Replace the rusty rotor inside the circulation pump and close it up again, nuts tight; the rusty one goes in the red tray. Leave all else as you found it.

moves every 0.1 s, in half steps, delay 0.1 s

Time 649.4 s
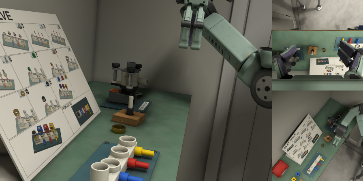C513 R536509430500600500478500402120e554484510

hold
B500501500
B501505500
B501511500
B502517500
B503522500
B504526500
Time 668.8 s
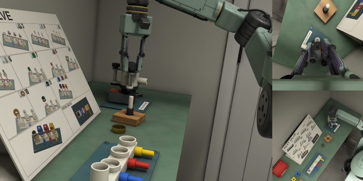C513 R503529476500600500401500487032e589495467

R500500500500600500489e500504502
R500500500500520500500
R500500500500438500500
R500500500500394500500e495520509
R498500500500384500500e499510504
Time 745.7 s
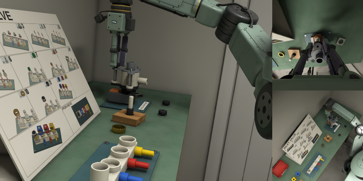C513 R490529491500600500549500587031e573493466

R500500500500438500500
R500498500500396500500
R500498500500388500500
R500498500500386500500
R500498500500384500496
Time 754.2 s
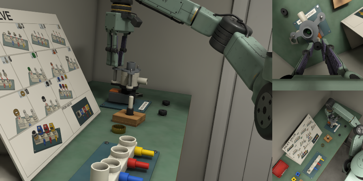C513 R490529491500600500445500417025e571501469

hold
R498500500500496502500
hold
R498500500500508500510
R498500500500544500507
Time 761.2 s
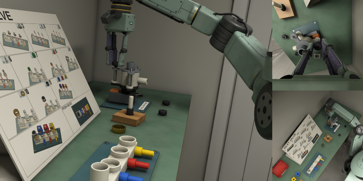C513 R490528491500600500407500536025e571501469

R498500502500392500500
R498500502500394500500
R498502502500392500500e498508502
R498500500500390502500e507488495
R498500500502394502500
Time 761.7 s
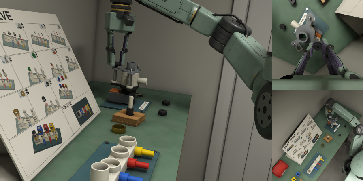C513 R490528491500600500419500441024e572499469

R498498500502402502500
R498496500500434500500
R498492500
hold
hold
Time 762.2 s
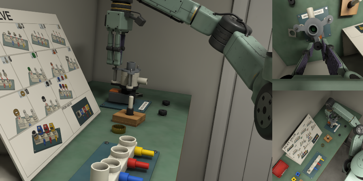C513 R490527491500600500455500411025e571500469

hold
R500484500
R506466499500502500500
R535456493500506500500
R567460487500508500500
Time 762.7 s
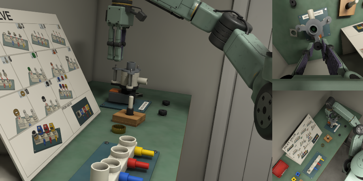C513 R493522491500600500453500412025e573497468

R590480481500510500500
R602506480498512498500e604504495
R606532479498512498500
R602548480498512500500
R590566481498512500500e608516479
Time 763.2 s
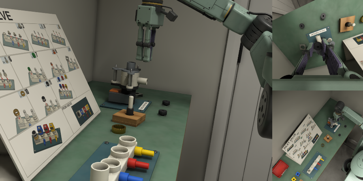C513 R519524486499600501444500417024e600499467

R579580485498512498500e595514474
R565592487498512498500e580532481
R551600489498512500500e567548487
R533598493498510500500
R520588495500510500500
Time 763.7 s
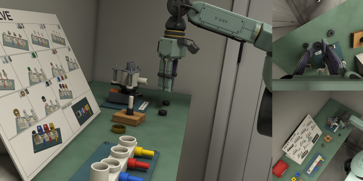C513 R535548483499600500436500423024e620508462

R510568497500508500500
R504544499
R500522500500502500500
hold
R500502500
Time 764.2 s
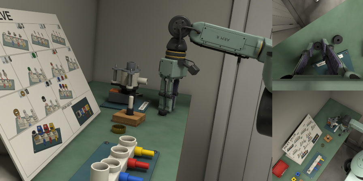C513 R536559482499600500433500426024e623513462

hold
R500500500
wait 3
R500500500500500500514
hold
R500502500
hold
hold
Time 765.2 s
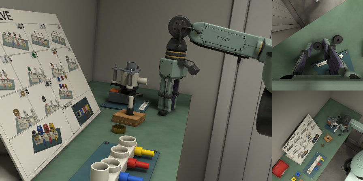C513 R536559482499600500433500426039e623514462

hold
R500478500
R498452500500502500500
R492426501500506500500
R484412502500510500500
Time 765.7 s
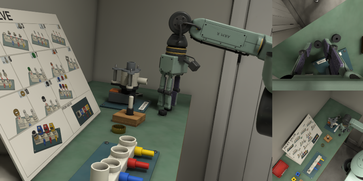C513 R535552482499600500432500427039e621509462

R475404506500512498500
R463406507500514498500
R449414509500514500500
R439422511500512500500
R431432514500512500500e416476518
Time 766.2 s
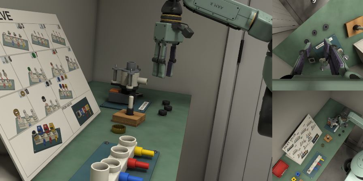C513 R526528484500600500424500435039e606495463

R423444515500512500500e406496523
R417470516500512500500e406500519
R421498515502510500500
R439526513502510502500
R461548510502510502500
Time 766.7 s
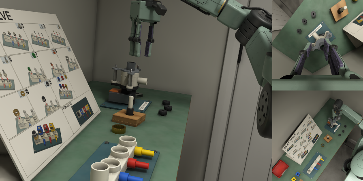C513 R506519488500600500418500443039e585495467

R482550504
R494538501500502500483
R500518500
R502508502
hold
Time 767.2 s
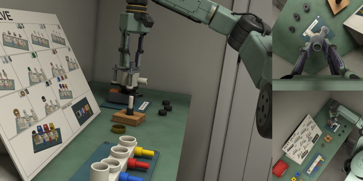C513 R502528488500600500416500446029e585498469

R500502500
hold
R500502500500500500493
R500502500500500500504
hold
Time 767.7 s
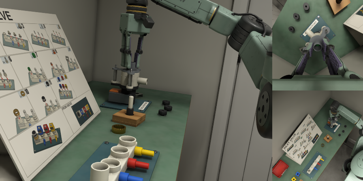C513 R502528489500600500416500446026e585498469

hold
R500492500
R500480500
R500468500
R503464504
R517462522500502500500
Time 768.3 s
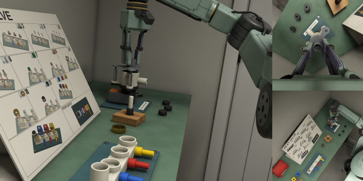C513 R503524489500600500416500446026e584496468

R536466543500504500500
R555488563500504500500
R565514576500504500500
R568538581500504500500
R565550578502504500500
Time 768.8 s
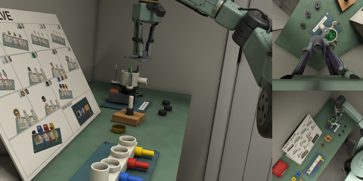C513 R515521503500600499414499449026e590497468

R561560572502504500500
R558570569502506500500
R551578561e533534505
R546586552500504500500e532520499
R534590540500504500500e526522500
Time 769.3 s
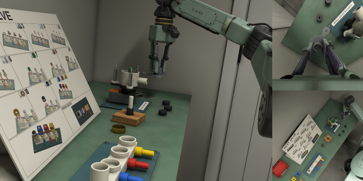C513 R530539522500600500412500452026e599506469

R522582525502504500500
R510566513
R505542505500502500500
R500520500
R500506500
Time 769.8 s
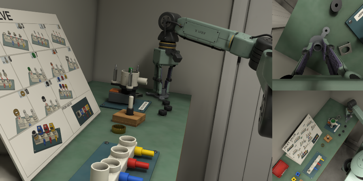C513 R534556527500600500411500455026e602512470

hold
hold
R500502500500500500514
hold
hold
hold
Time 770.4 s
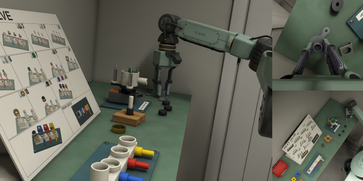C513 R534557527500600500411500455038e603512470

hold
hold
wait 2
R498476500
R498452498500500500530
R492426489500498500500
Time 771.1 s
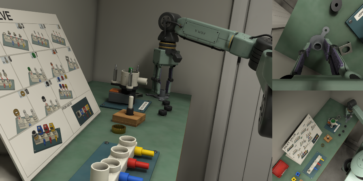C513 R534552527500600500411500455040e601510470

R485414480500496500500
R473412467500496500500
R461422455500496500500
R449432442500496500500
R447444437500496500500
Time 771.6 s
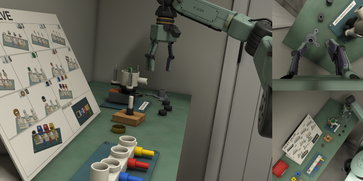C513 R526530517499600500412500452070e596499467

R442456429500496500500
R439468428500496500500
R435482424498494500500e466494503
R435494424
R440514430498496500500
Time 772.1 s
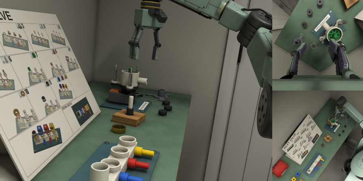C513 R510523497500600500414500448070e588495467

R449532441500496500500
R469548466
R488554486
R498546498
R500532500498500500481
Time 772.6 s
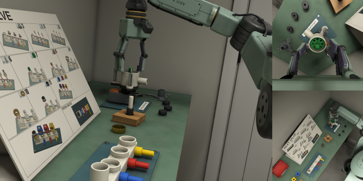C513 R502534489500600500415500447070e587499469

R500518500
hold
R502502502
hold
R500502500
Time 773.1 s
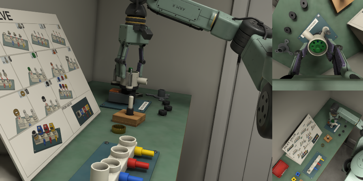C513 R502537489500600500415500447057e587501469

hold
R500502500500500500492
hold
hold
R500486500
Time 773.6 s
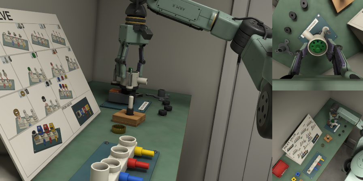C513 R502537489500600500415500447056e587501469

R500472500
R500462500500500500504
R500462500
R500462500
R498456498
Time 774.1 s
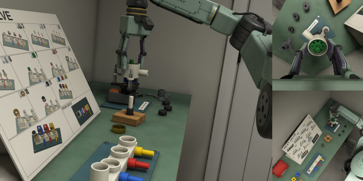C513 R502528489500600500415500447057e585497468

R498444498
R494436501e475482493
R476434501e451488495
R450444503e430478488
R424478505e419476481
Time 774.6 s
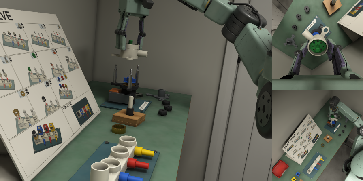C513 R497512489500600499415499447057e574491465

R406512505
R404544505
R410564507
R426578506502500502500
R434588505
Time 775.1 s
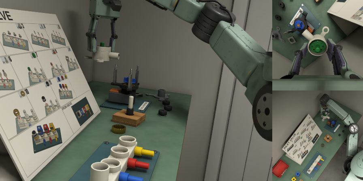C513 R474523490500600499415500447057e554495463

R448598503
R462602503
R480600503
R492588501
R498564500
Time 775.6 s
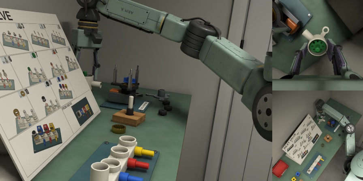C513 R466548491500600500415500447057e551507467

R500540500
R500520498
hold
R500500500
hold
R500500500500500500514
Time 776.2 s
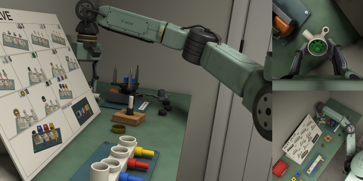C513 R466554490500600500415500447057e552510468

hold
hold
hold
hold
hold
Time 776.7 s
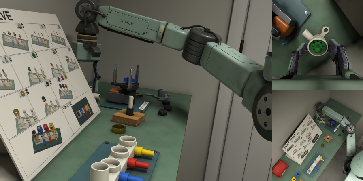C513 R466554490500600500415500447071e552510468

R500476500
R502450500
R510422499
R522410499
R540406498
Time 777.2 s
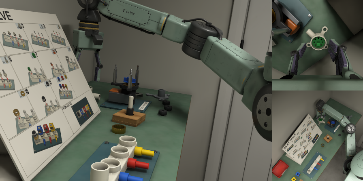C513 R468539490500600500415500447071e551503465

R558416496
R576432495
R590448493
R598470492
R600492492498500498468
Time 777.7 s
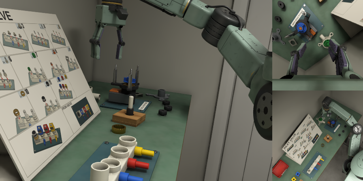C513 R488523489499600501415500447071e570495467

R582522495
R562544497
R532546498
R512534500500500500500
R502520500
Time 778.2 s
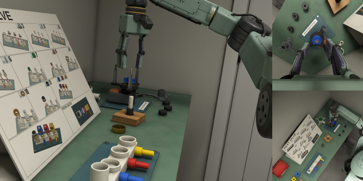C513 R502531488499600500416500446043e585500469

hold
hold
hold
R500510500
R500520498
R500524498
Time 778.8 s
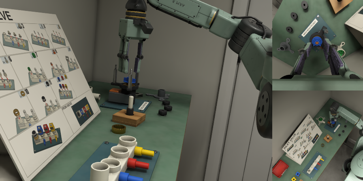C513 R502534488500600500416500447039e586501470

R498524500
R500522500
R500518500500500500481
R500512500
hold
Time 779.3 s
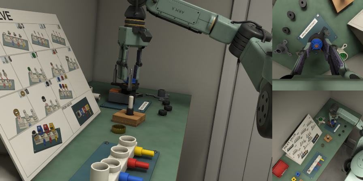C513 R502539488500600500416500446034e587504470

hold
hold
hold
hold
R500500500500500500493
R500500500500500500504
